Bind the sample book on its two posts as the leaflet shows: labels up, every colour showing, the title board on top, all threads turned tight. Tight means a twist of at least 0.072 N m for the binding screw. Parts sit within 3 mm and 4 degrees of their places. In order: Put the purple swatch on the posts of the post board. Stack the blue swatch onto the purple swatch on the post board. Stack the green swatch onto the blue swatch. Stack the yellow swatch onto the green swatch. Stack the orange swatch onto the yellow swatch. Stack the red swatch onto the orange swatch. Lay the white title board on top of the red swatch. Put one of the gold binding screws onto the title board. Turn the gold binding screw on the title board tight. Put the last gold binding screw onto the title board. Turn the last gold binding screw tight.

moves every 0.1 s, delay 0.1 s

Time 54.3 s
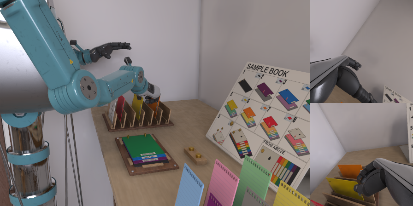C514 R490565531465556575594521528015t515532625i521562626m504562625e455533421 L463521563575506435437534430096t515512623i521394624m504394625e345516558

R496506508
hold
R500500501
hold
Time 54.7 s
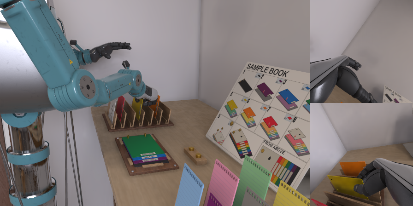C514 R488568535465556575594521527015t515532625i521562626m504562625e453533425 L463521563575506435437534430096t515512623i521394624m504394625e345516558

R500500500
Rt500503500i500496500m500497500
Rt500506500i500494500m500495500
Ri500494500m500495500
Rt500506500i500494500m500494500
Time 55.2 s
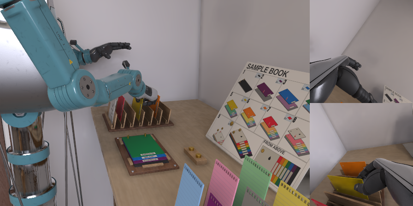C514 R488568535466556575594521527007t515536625i521558626m504558626e453533425 L463521563575506434437534430096t515512623i521394624m504394625e345516558

Rt500505500i500494500m500494500
Rt500505500m500494500
Rt501514494i499490495m500496497
Rt503528486i498482490m501492494
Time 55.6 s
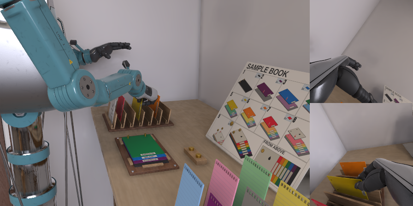C514 R488568535466556575594521527000t515539625i521553626m504553626e453533425 L463521563575506434437534430096t515512623i521394624m504394625e345516558

Rt505538477i498476485m501489492
Rt505536479i498476487
Ri497475487m500488494
R501497499
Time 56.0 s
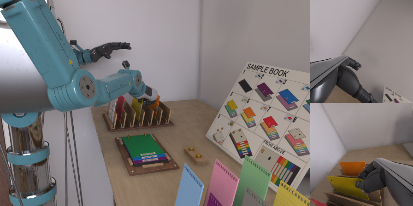C514 R488568535466556575594521527000t515542624i521553625m504553625e453534425 L463521563575506434437534430096t515512623i521394624m504394625e345516558

R502494495i498474486
R507489483e507500482
R512485470e511499470
R517482456500500500500e513496457
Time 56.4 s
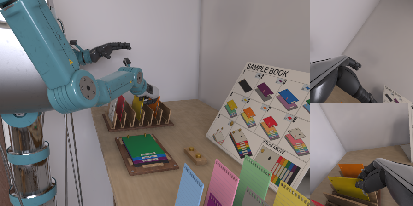C514 R490564530466556575594521527000t515542624i521552625m502553625e454534422 L463521563575506434437534430096t515512623i521394624m504394625e345516559

R519480447e514492449
R520480443e514488445
R520481442e514483446
R519484445499500503500e513480450
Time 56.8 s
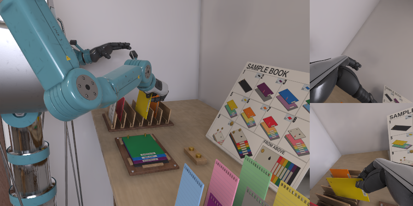C514 R498556508466556575594521527000t515542624i521552625m502553625e459531402 L463521563575506434437534430096t515512623i521394624m504394625e345516559

R517487450497501507500e512478458
R511497459493502514500e513480472
R505506467489503521500
R501511472486504526500
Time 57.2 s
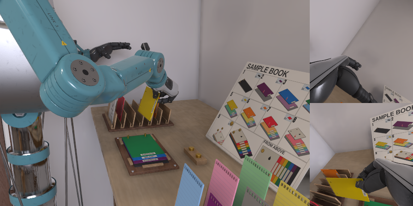C514 R504553488460556572591536522000t515542624i521552625m502553625e465522384 L463521563575506434437534430096t515512623i521394624m504394625e345516559

R500513474485504528500
R500514475485504528500
R500515475485505528500
R499515475485505528500
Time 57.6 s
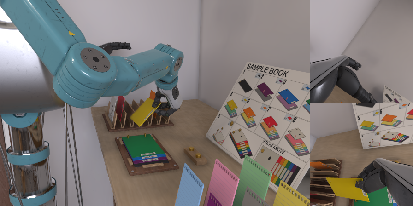C514 R503558477442551564569572505000t515542624i521552625m502553625e471517384 L463521563575506435437534430096t515512623i521394624m504394625e345516559

R499515475485504528500
R499515475485504528500
R499516475486504527500
R499516478488504523500
